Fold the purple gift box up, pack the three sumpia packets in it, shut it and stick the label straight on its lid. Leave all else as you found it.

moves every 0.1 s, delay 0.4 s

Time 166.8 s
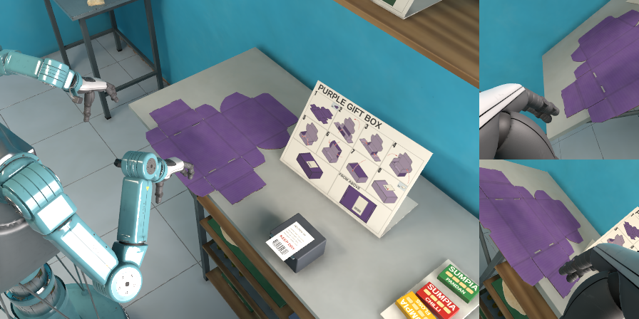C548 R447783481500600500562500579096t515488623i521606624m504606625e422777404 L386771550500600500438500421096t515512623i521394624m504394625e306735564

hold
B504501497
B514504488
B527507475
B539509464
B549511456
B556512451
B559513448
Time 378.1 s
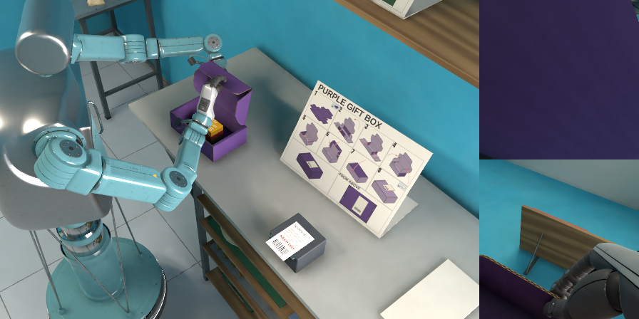C548 R479769579549512587510401508000t515543624i521554626m509555625e448769467 L477810595484596476433507574096t516508623i522395624m504393625e403757608

Li500505501
Li500505501
Li500505502
Li500506502
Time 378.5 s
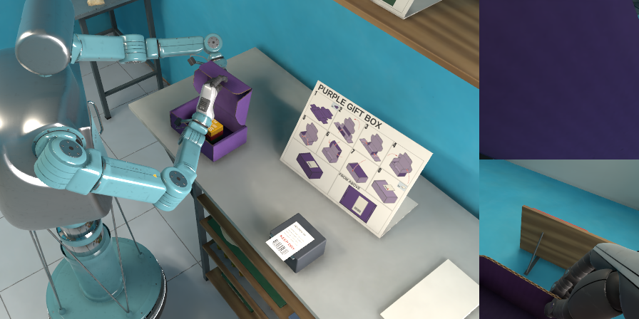C548 R479769580549512587510401508000t514543624i521554626m504555625e448769467 L477810595484596476433507574096t516507623i521397624m504393625e403757608

Lt501500500
Li500502500
hold
Li500499500
Lt500501500
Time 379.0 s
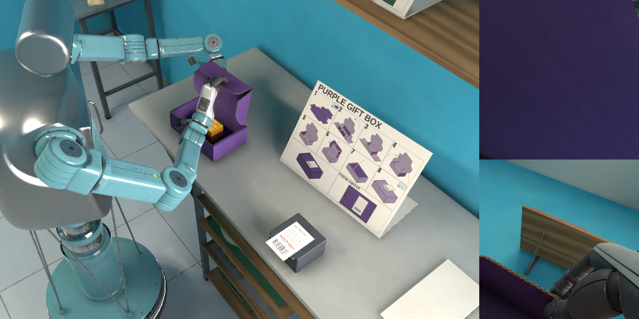C548 R479769580549512587510401508000t514543624i521554626m503555625e448769467 L477810595484596476433507574093t516506623i521403626m504393625e403757608

Li500499500
hold
Li500498500
Li500498500
Li500498499
Li500498499
Li500497499
Li500494499
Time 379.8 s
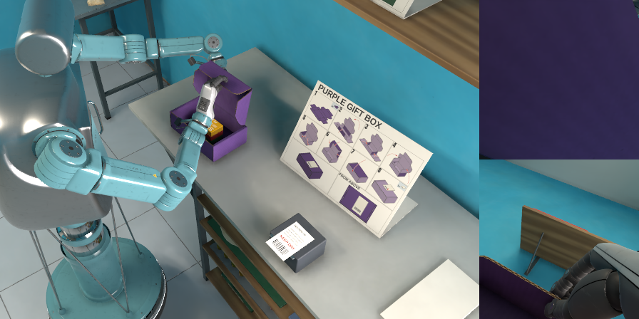C548 R479769580548512587510401508000t514543624i521554626m503555625e448769467 L477810595484596476433507574094t516507623i521403627m504393625e403757608

Li501493499
hold
hold
hold
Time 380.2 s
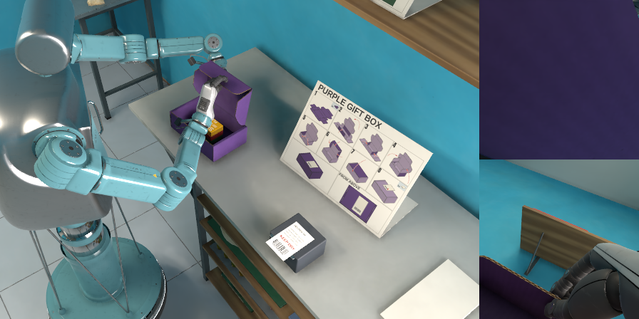C548 R479769580548512587510401508000t514543624i521554626m503555625e448769467 L477810595484596476433507574096t516507623i521399626m504393625e403757608

Li500498499
Li500497499
hold
Li500496499
Rt507537479i498470482m502484491
Lt501500499i501500500
Li501500500
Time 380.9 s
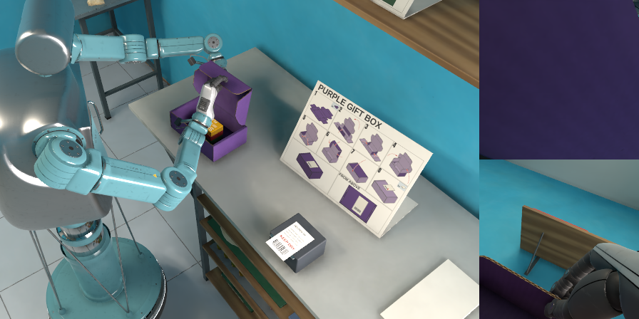C548 R479769580548512587510401508000t514543624i521554626m503555625e448769467 L477810595484596476433507574096t515507623i521396625m504393625e403757608

Lt501500500
Li500499500
Lt501500500
hold
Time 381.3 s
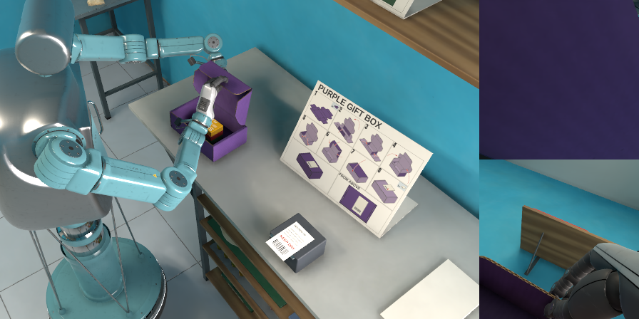C548 R479769580548512587510401508000t514542624i521553626m501554625e448769467 L477810595484596476433507574096t516507623i521395624m504393625e403757608

hold
R496505495496499504500t504524490i499482492m503490495 Li500499500
R489506489493498508500t501504499i500497499m501498499
R488505488491498510500t500499500i500501500m500501500 Lt500501500
R491502491491498510500i501502500m499501500 Lt499504501
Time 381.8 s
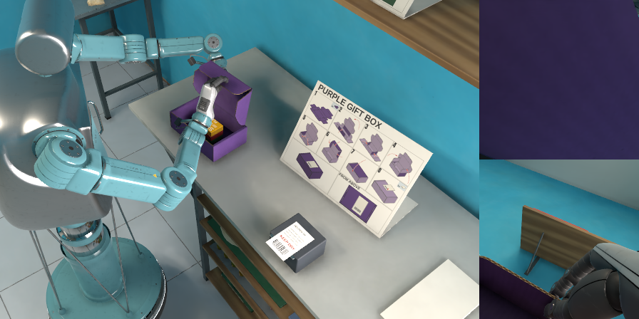C548 R479770580548512587510401508000t514542624i521553625m501554625e448769467 L477810595484596476433507574096t516507623i521394624m504393625e403757608

R495498495491499510500t501500499m499500499
R498495498491499510500t501499499i500502499m500500499 L501500500501500501500t499503500i500499500
R500494499491500510500t501493499i500506499m500504499 L501497499505500505500
R501493500491500510500t501486499i500513499m502510499 L502494497510499510500
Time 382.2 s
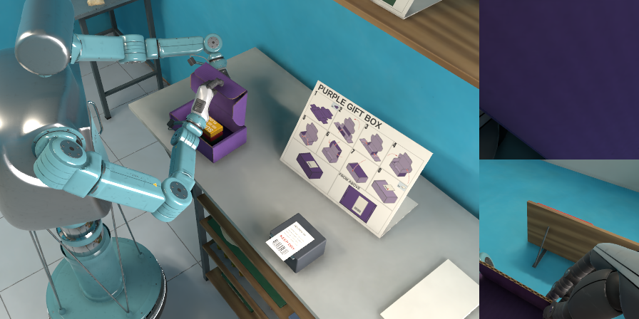C548 R474771576544525586520404517002t513539625i520555626m501557626e448771460 L477810594484596476433507574096t517508623i521395624m504393625e403757608

R501493500491500509500t501484500i500516500m502516499 L503492496512499512500
R501494500491500509500t500484500i500516500m504519498 L504492496512499512500
R501494500491500510500m504516499 L503492497512499512500
R500494501491500510500t500494500m502504501 L503492497513499512500
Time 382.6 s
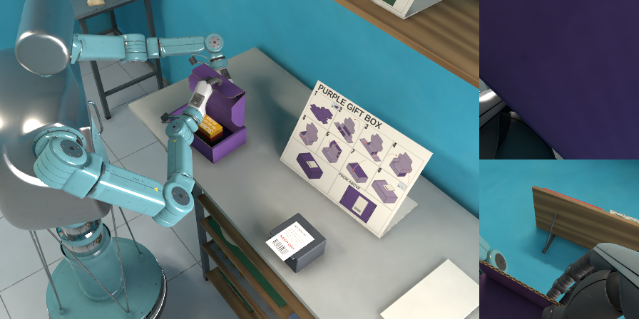C548 R473768574538541583532410530010t514535624i521560625m501561625e450770455 L477809595479596481432500574096t515512623i521394624m504393625e404756608

R500495501491500509500i501500500m500497501e515473504 L503492497513499511500
R500496500492500509500m499495501 L503493496512499511500
R501497500495500506500i500499500 L502494497510499510500
L502496497509500508500
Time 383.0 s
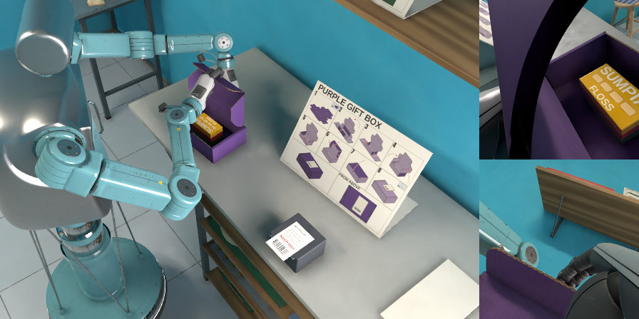C548 R473766574530558575545422542047t515518624i521578625m505582624e457760455 L477805594460592500434471569096t515512623i521394624m504393625e414748602

R500500500m500499500 L501496498508500507500e523474457
L499496498506500505500e519475459
L498497498e509487478
Le502497494
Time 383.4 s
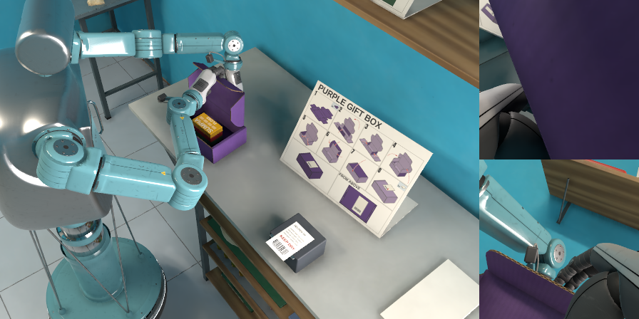C548 R473765574525566571552429548046t515516624i521577625m504578625e461753456 L478802593447584513439452563096t515512623i521394624m504393625e422740591

hold
hold
hold
hold
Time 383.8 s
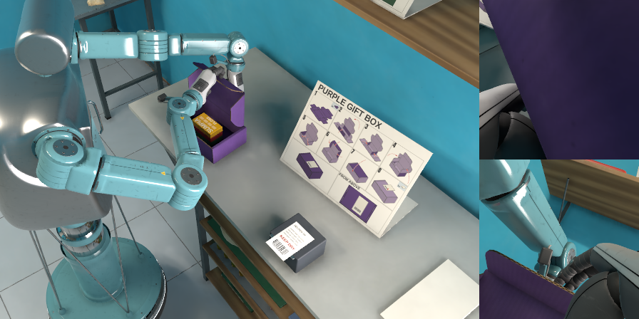C548 R473765574525566571552429548046t515516624i521577625m504577625e461753456 L477801593443580517441446560096t515512623i521394624m504393625e427734581

hold
hold
hold
hold
R501502500 L500500500500501500500
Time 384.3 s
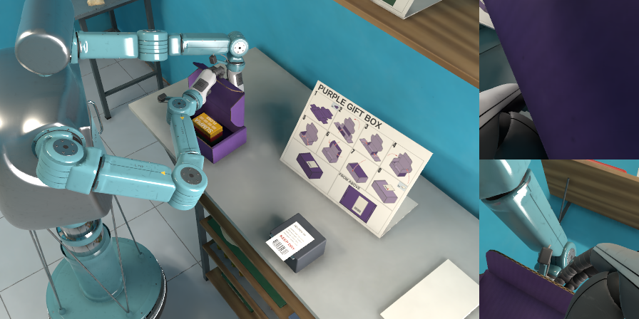C548 R473765574525566571552429548046t515516624i521577625m504577625e461753456 L477801593443581517441446560096t515512623i521394624m504393625e427734580

R501505500500501500500 L500500499500502500500e496507512
R498508497501501499500 Le495509513
R494510495502500497500 L500500499501500500500
R494511494503500497500 L500500498501499501500
R493512494503500497500 L500499498502499501500e500500501
R491513492503500497500 L501499498503497502500e500500499
R489514490502500497500 L501499498504495502500
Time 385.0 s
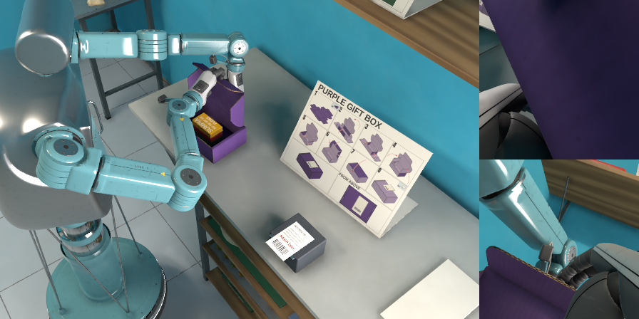C548 R472768573527565571551428547046t515516624i521577625m504577625e459756455 L477801593443580518442446561096t515512623i521394624m504393625e426736584

R487514488502500497500m500497500 L500499496505493502500e499503504
R486515488503500497500m499495500 L499498496505492502500e495505509
R486517488503500497500m499494500 L498499496505491502500e495506511
R487519489502500498500m499492499 L498499496505491502500
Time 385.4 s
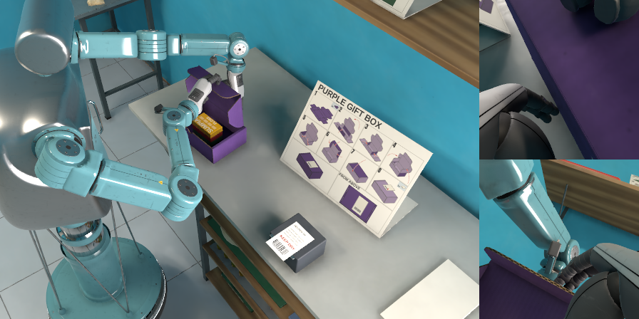C548 R469772570530560574547423543047t515516624i521577625m504580625e455763451 L477801592441578519441442557096t515512623i521394624m504393625e426736584

R488520489502500498500m500491499e489513490 L498499496505490501500
R488521490502500498500m500490499 L497499496505490499500
R490522491502500498500m500489499 L496500496504490497500
R491523492501500498500 L496501496504489496500
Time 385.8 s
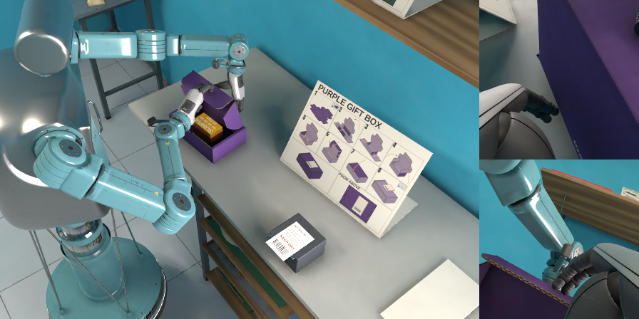C548 R464776566533555577543419540048t515516624i521577625m504582626e451769447 L477800590437576518438437546096t515512623i521394624m504393625e425738587

R492523493501500498500m500491498 L496501496503489496500
R493524493502500498500m500493499 L496501496503491495500
R494524494502500498500m500496499 L495502496503492493500
R495522495502500498500m499498500 L495503496502494492500i502501500
